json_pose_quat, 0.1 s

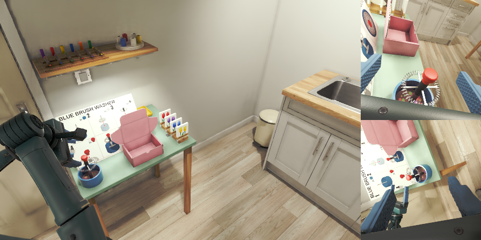R 365 -196 453, 49 32 -81, -40 -74 -53, 76. L 481 125 203, 75 -58 -33, -56 -81 14, 110. Base. Camera 169 -735 900, 65 49 -58, 59 -81 -1
{"right": {"position": [0.365, -0.196, 0.453], "rotation": [0.233, -0.912, 0.272, -0.199], "gripper": 0.076}, "left": {"position": [0.481, 0.125, 0.203], "rotation": [0.228, 0.789, -0.203, 0.534], "gripper": 0.110}, "base": [0.000, 0.000, 0.000]}

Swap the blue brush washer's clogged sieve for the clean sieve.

{"right": {"position": [0.381, -0.158, 0.406], "rotation": [0.201, -0.891, 0.384, -0.136], "gripper": 0.071}, "left": {"position": [0.463, 0.118, 0.145], "rotation": [0.191, 0.803, -0.212, 0.523]}}
